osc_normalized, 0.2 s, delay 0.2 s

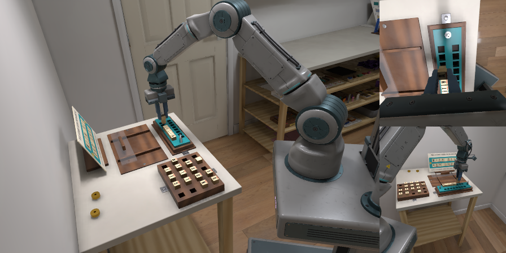R 611 -220 89, 0 1 -100, -80 -60 -1, 18. Base. Camera 243 714 615, 23 -83 -51, -97 -22 -8

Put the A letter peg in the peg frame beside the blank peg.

[-0.006, 0.002, -0.052, 0.000, 0.000, 0.000, 1.00, 0.000, 0.000, 0.000]
